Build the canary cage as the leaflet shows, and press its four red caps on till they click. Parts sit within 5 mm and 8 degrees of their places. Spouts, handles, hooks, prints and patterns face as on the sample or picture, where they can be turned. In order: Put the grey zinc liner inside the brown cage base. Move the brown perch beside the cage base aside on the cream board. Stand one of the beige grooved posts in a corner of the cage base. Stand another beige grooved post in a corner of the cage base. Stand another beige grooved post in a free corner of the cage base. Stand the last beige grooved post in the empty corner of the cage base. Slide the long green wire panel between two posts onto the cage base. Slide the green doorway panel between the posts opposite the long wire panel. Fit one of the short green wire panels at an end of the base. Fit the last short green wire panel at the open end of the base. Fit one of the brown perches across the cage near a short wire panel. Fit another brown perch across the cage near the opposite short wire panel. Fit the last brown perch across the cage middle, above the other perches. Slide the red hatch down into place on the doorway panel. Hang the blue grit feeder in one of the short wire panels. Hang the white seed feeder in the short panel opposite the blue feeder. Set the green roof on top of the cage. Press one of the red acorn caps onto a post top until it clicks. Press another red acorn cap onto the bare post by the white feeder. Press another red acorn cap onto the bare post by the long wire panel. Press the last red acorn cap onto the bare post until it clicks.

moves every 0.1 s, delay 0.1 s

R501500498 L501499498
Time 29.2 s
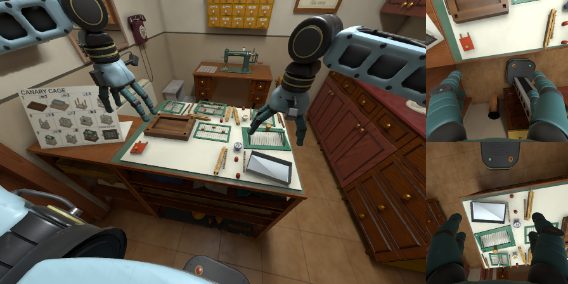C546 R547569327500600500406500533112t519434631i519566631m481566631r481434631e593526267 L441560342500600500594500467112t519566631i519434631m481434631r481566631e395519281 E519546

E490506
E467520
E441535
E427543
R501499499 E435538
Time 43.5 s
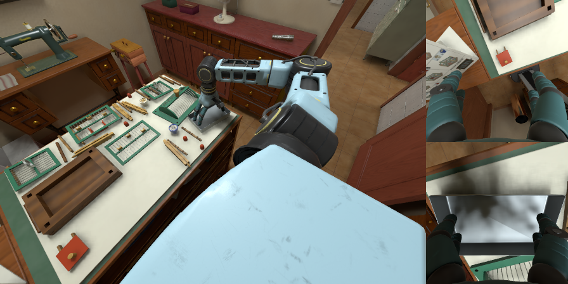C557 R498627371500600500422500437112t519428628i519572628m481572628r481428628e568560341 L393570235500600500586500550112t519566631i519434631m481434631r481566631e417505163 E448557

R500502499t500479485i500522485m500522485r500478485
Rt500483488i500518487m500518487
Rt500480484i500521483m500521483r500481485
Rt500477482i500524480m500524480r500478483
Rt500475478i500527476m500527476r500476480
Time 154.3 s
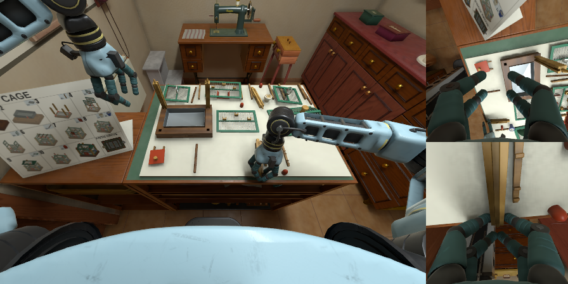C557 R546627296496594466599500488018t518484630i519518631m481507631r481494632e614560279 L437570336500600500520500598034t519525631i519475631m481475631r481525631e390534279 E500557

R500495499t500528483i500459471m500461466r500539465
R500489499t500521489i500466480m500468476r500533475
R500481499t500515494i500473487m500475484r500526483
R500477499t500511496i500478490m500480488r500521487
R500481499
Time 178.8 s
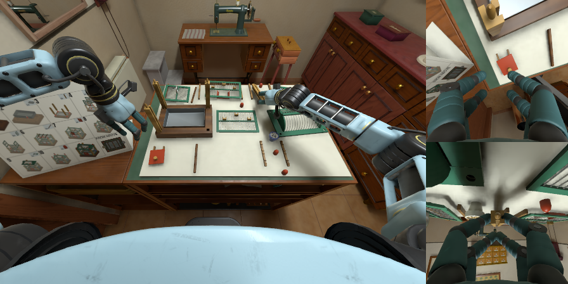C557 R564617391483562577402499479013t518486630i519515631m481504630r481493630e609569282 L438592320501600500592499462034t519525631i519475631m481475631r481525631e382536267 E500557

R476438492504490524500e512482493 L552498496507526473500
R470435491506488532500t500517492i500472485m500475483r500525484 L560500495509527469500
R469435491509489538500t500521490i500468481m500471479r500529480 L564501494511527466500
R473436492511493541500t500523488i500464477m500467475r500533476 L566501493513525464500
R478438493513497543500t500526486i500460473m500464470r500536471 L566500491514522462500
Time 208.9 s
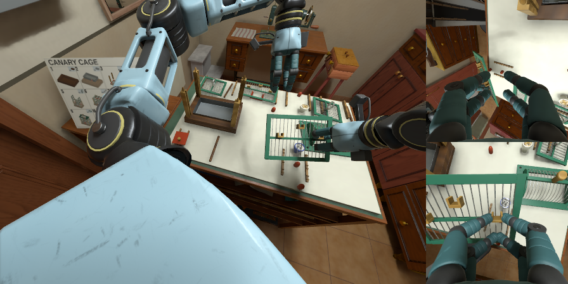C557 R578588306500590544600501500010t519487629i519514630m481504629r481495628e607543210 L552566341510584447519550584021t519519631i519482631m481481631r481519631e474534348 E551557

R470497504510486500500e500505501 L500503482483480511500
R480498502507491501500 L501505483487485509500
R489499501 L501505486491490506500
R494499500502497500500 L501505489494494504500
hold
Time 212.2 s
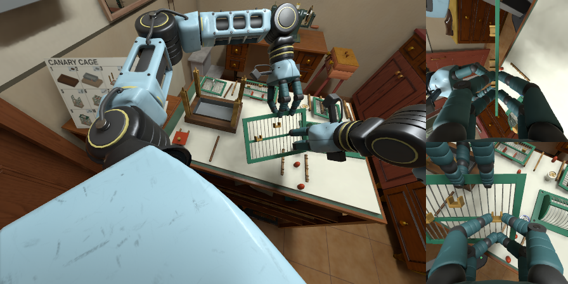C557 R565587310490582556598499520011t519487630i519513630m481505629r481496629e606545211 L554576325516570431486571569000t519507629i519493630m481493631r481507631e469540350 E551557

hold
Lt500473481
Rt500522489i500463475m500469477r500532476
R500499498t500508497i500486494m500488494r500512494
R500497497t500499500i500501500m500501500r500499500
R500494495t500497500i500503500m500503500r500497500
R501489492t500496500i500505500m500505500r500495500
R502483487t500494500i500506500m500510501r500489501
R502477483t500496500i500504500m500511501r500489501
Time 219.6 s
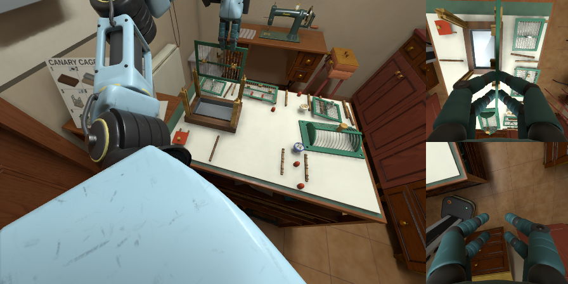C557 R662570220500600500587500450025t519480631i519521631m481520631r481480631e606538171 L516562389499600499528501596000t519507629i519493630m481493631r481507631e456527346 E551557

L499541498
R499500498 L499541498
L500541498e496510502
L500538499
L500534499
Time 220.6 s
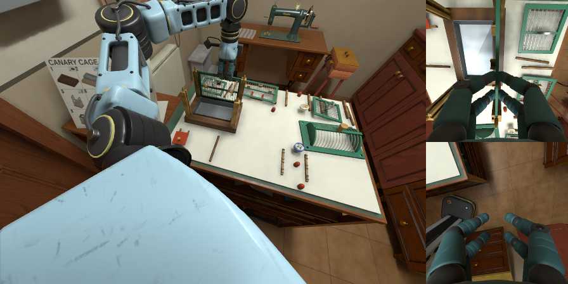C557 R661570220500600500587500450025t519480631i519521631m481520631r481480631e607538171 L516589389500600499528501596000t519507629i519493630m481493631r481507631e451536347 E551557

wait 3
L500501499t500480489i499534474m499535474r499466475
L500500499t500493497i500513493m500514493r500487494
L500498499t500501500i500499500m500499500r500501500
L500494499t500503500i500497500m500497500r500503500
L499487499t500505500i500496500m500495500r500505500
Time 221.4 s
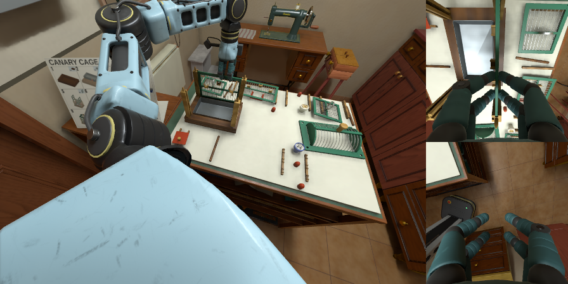C557 R662570220500600500587500450025t519480631i519521631m481520631r481480631e607538171 L516588389500600499528501596001t519508630i519491630m481491631r481508631e452536347 E551557

L499474499t500510501i500491500m500490500r500511500
L499465499
L499469499t500505501m500494500r500506500
Lm500498500
hold
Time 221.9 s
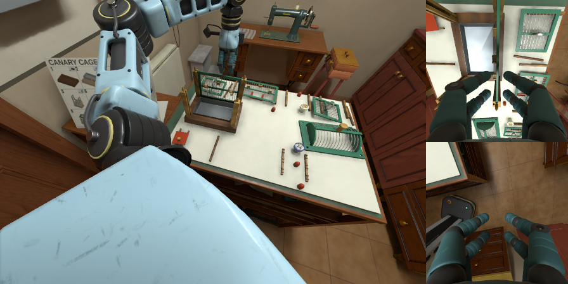C557 R661570220500600500587500450025t519480631i519521631m481520631r481480631e607538171 L516579389500600499528501596020t519518631i519482631m481481631r481519631e452534347 E551557

hold
hold
hold
L510492507507495499500t500505500i500495500m500495500r500505500
L522486515514490499500e518486500
L539484524521483496500t500505500e527483500
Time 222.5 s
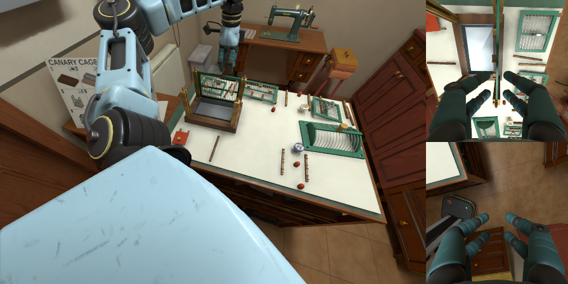C557 R661570220500600500587500450025t519480631i519521631m481520631r481480631e607538171 L517578389500600500527500596022t519519631i519481631m481481631r481519631e453534347 E551557

L551487528526479493500e534483500
L561493529528476487500e536488500
L567498527528476482500e537492500
L569503523525476477500
L568508518522476473500
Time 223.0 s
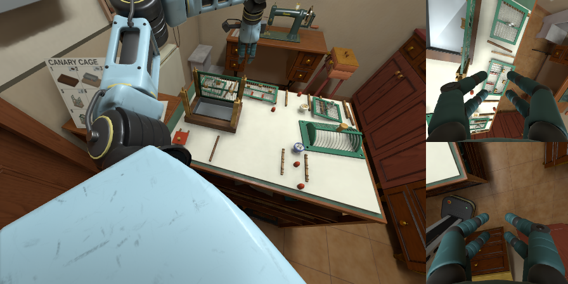C557 R661570220500600500587500450025t519480631i519521631m481520631r481480631e606538171 L536573401506594532499468595031t519524631i519477631m481476631r481523631e465528347 E551557

L562514514518477471500
L555519511514477470500
L546525509510478469500
L538529508507479469500
L529534508504479470500e518518502
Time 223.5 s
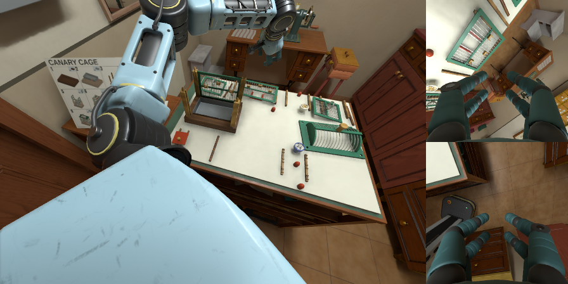C557 R661570220500600500587500450025t519480631i519521631m481520631r481480631e606538171 L561578408522578558455455577031t519524631i519476631m481476631r481523631e477530347 E551557

L521539509502479471500e517520502
L512545510500479473500e515522502
L504551511499478474500
L495557513498478475500
L490560514497479477500
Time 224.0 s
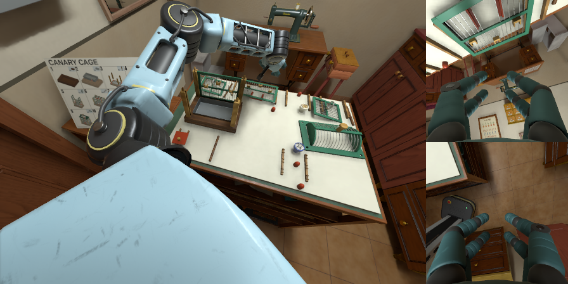C557 R661570220500600500587500450025t519480631i519521631m481520631r481480631e606538171 L569594412531566568422477558031t519524631i519476631m481476631r481523631e483538348 E551557

L488553514497483482500
L489542512498487488500
L492528509499491493500
L495518506
L497510503500497498500
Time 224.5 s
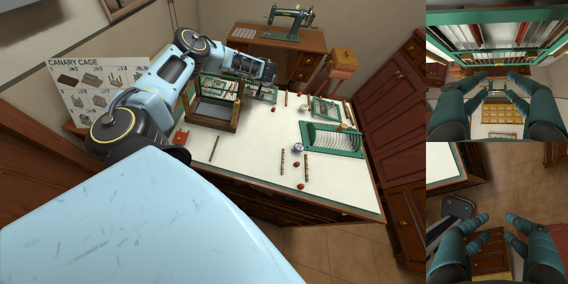C557 R661570219500600500587500450025t519480631i519521631m481520631r481480631e606538171 L567613417529562573408498539031t519524631i519476631m481476631r481523631e485549348 E551557

L497506502
hold
L498500500500500499500
hold
hold
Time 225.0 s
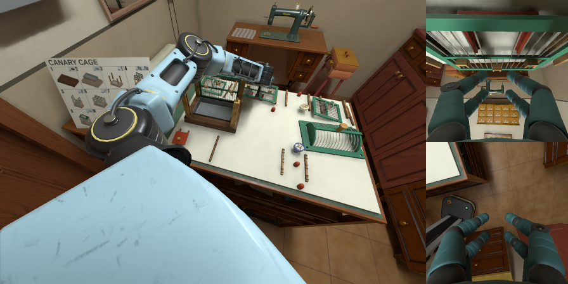C557 R661570219500600500587500450025t519480631i519521631m481520631r481480631e606538171 L566615418528561574407500536031t519524631i519476631m481476631r481523631e486551348 E551557

hold
L502504507
L504508514
L506512518499500500500
L506513518t500495500i500504500m500505500r500495500
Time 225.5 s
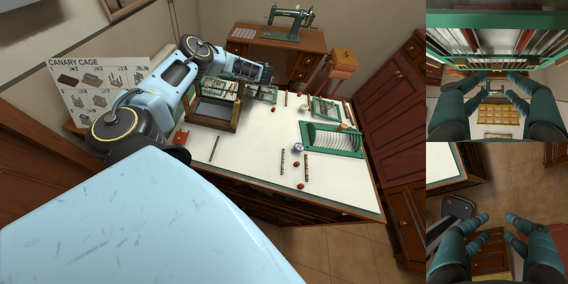C557 R661570220500600500587500450025t519480631i519521631m481520631r481480631e606538171 L567616420529561574407500536031t519524631i519476631m481476631r481523631e488552348 E551557

L504510513
L502506508t500495500m500505500r500495500
Lt500495500i500504500m500505500r500495500
L499501501t500495500i500504500m500505500r500495500
Lt500495500i500504500m500505500r500495500
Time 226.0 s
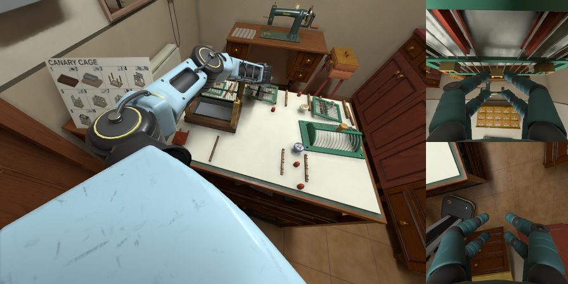C557 R661570219500600500587500450025t519480631i519521631m481520631r481480631e606538171 L569620426529562573407500536021t519518631i519480631m481482631r481518631e494557345 E551557

Lt500495500i500504500m500505500r500495500
Lt500497500i500499500m500505500r500495500
Lt500501500m500505500r500495500
Lm500505500r500495500
Lt500501500m500505500r500495500
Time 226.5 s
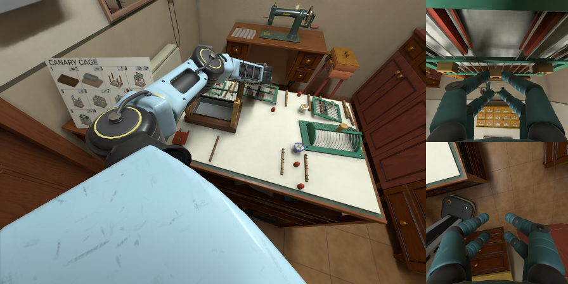C557 R661570220500600500587500450025t519480631i519521631m481520631r481480631e606538171 L569620426529562573407500536016t519514631i519481631m481489631r481511631e494557345 E551557

Lm500505500r500495500
Lt500495498i500507498m500507497r500493497
Lt500486494i500520492m500518489r500482490
Lt500484492i500524489m500522486r500479486
Lt500486494i500522490r500480488
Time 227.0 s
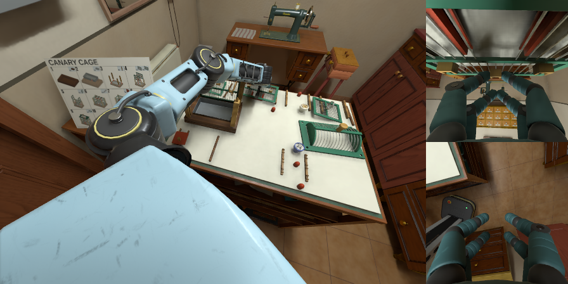C557 R661570220500600500587500450025t519480631i519521631m481520631r481480631e606538171 L569621426529562573407500536013t519513630i519483630m481494631r481506630e494557345 E551557

L498498499t500486494i500523490r500480488
L498494499
L498488499
L499481499e498488501
L499476499
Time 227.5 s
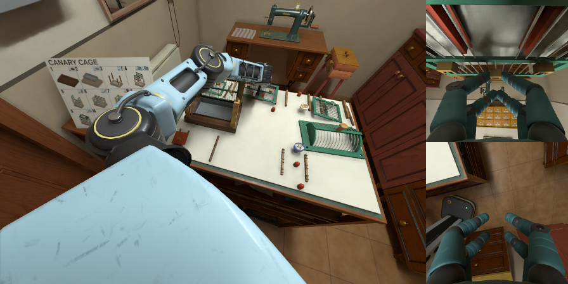C557 R661570219500600500587500450025t519480631i519521631m481520631r481480631e606538171 L569619426529562573407500536012t519512630i519484630m481495630r481505630e493556345 E551557

L499480499
L498487499t500485493i500525488m500523486r500478486
Lt500481491i500529484m500527482r500474482
Lt500478489i500534480m500531478r500470478
Lt500476486i500537476m500534473r500466474
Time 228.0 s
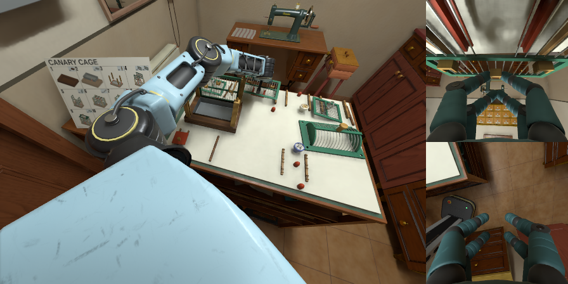C557 R661570219500600500587500450025t519480631i519521631m481520631r481480631e606538171 L569613426529562573407500536012t519512630i519484630m481495630r481505630e492552346 E551557

Lt500473484i500541471m500537468r500463469
Lt500471482i500544467m500539464r500461465
hold
hold
Lm500539464
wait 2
R494489509503500501500t500503499i500495499m500497499r500504499 L501488488498507500500
R488478520507501503500t500506498i500490497m500491497r500510497 L505476476496515499500
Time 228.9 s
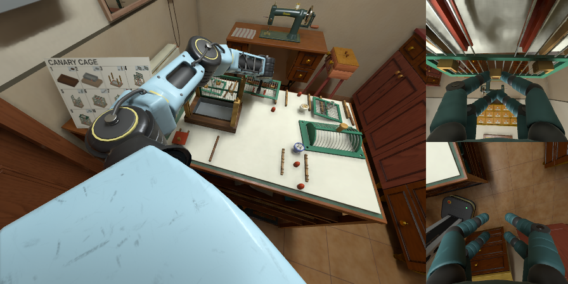C557 R661570219500600500587500450025t519480631i519521631m481520631r481480631e606538171 L569613426529562573407500536011t519511630i519484630m481495630r481504630e492552346 E551557

R479467535512502506500t500503499i500495499m500496499r500504499 L509465459493524498500
R471463547516504509500t500499501i500501501m500501501r500499501 L513459446492530498500
R463462554518505511500i500504501 L516457436491534497500
R459462556519506514500 L519458432492535496500e466481503
R455462554519507516500r500498500 L521459429493535495500e472485501
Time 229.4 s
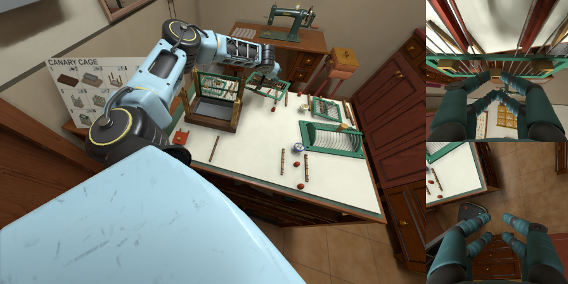C557 R654559233492598515584515448018t519482631i519517631m481517630r481483631e607535176 L573601410549566557421506562011t519511630i519484630m481495630r481504630e478544349 E551557

R453462552518508519500 L521459428494534494500e477490500
R450461549516510521500e500494514 L521460427495533493500e482495500
R448461547515511523500e500495513 L521461428496533492500e487499501
R447461545513512525500e500496510 L521462427496533490500e493502500
R448464542512513525500 L521462427496532489500
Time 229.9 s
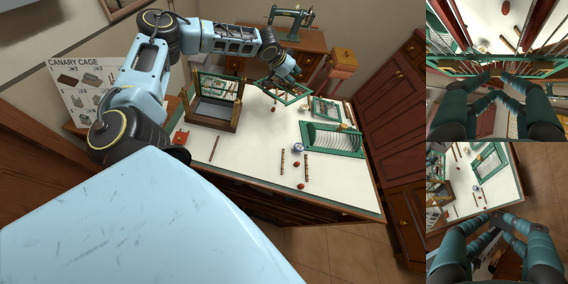C557 R635544255473588539571546446021t519481631i519518631m481518631r481481631e608533181 L582586382572565524457516589011t519511630i519484630m481495630r481504630e468540350 E551557

R456474534509511522500 L522463427497532488500
R467485526506508517500 L522464427497531487500
R478493517504505511500 L522464427498531486500
R486497511503503507500 L523464426498530485500e518514501
R491499506502502504500 L523464426498529484500i500544465e524515500
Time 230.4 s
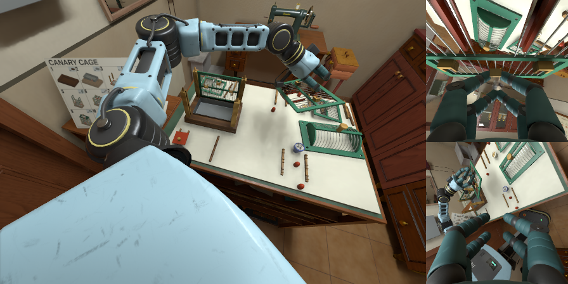C557 R619534269458573553548568444021t519481631i519518631m481518631r481481631e608534183 L591572353584553488500523597011t519511630i519484630m481495630r481504630e469542350 E551557

L522465426497529483500e527517499
R497499500 L522466426497529481500e532520497
L522466426497528480500
L523466427497527479500
L523466426496527478500
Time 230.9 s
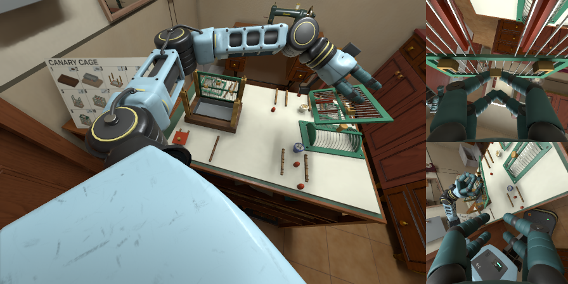C557 R617534271456571555545570445021t519481631i519518631m481518631r481481631e608534183 L601558324582533454541520589011t519511630i519484630m481495630r481504630e479548350 E551557

L523467427496527476500e556543478
L521469431495525475500e559549470
L517474444495520479500e552543468
L512481459496514484500e539531472
L507488473497509489500e527521478
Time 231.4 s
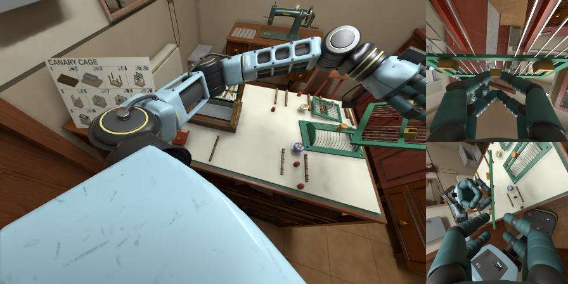C557 R617534271456571555545570445021t519481631i519518631m481518631r481481631e608534183 L609545296567508426574506567011t519511630i519484630m481495630r481504630e499563342 E551557

L503492483498505493500e519514484
L501495491498503496500
L500497495
Lt500472483
L499499499500500499500
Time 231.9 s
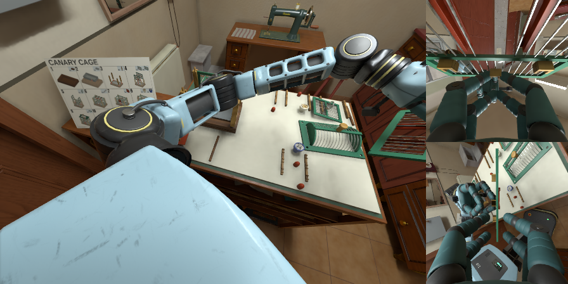C557 R617534271456571555545570445021t519481631i519518631m481518631r481481631e608534183 L612542288560499420580501560011t519511630i519484630m481495630r481504630e506569336 E551557

hold
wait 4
R497500501 L498499500
hold
hold
R498499500
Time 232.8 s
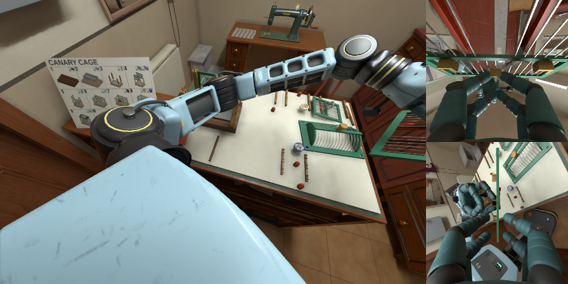C557 R617534271456571555545571445021t519481631i519518631m481518631r481481631e608534183 L612542288560499420580500560011t519511630i519484630m481495630r481504630e506569335 E551557

hold
hold
R494505503
R490510507
R487515509
R486516510
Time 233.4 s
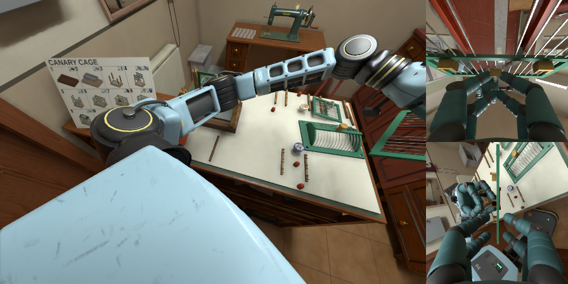C557 R615536272456571555545570445021t519481631i519518631m481518631r481481631e608535183 L612542288560499420580500560011t519511630i519484630m481495630r481504630e506569336 E551557

R487515510
R488514510501500500500t500506500i500495500m500495500r500505500 L498499500
R491511508
R493507506t500506500m500495500
Rt500506500i500495500m500495500r500505500
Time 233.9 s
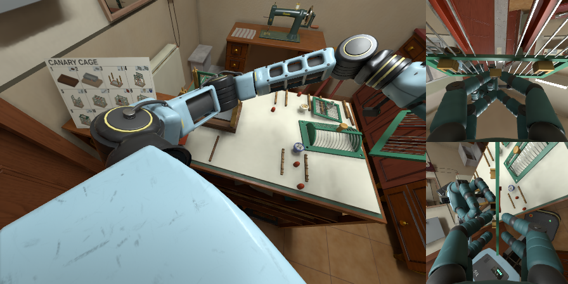C557 R611542276456571555545571445012t519486631i519515631m481515631r481485631e608538183 L612542288560499420580500560011t519511630i519484630m481495630r481504630e506569335 E551557

Rt500506500i500495500m500495500r500505500
R498500500t500506500m500495500
Rt500506500i500495500m500495500r500505500
Rt500501500i500501500m500499500r500505500
Rt500500499r500505500
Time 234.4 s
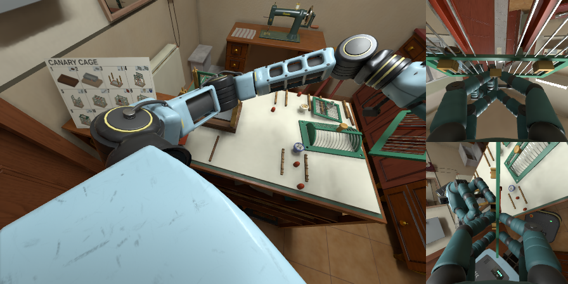C557 R611542276456570556545571445002t519492632i519511632m481510632r481491631e609538183 L612542288560499420580500560011t519511630i519484630m481495630r481504630e506569336 E551557

Rt500508496i500490496m500490496r500508497
Rt500521489i500471484m500471483r500524485
Rt500530480i500458468m500458466r500537469
Rt500532477i500456462m500456460r500541463
Rm500456461r500540464
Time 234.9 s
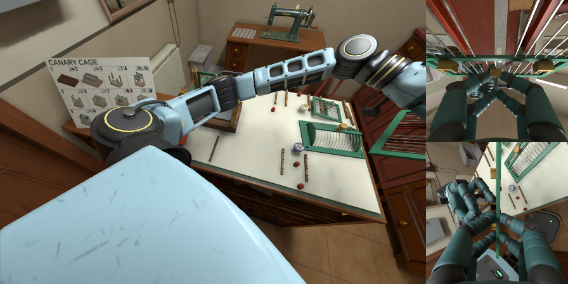C557 R611542276456570556545571445000t519495631i519509631m481508631r481494630e609538183 L612542288560499420580500560011t519511630i519484630m481495630r481504630e506569335 E551557

Lt500473484i500544464
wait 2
L498500501t500485493i500526486m500523485r500477485
L497500502t500499500i500499500m500499500r500499500
L494500506t500502500i500498500m500498500r500502500
L491499510t500504500i500496500m500496500r500504500
L485499516t500511500i500491500m500486500r500515500
L481500522t500512501i500489500m500486501r500515501
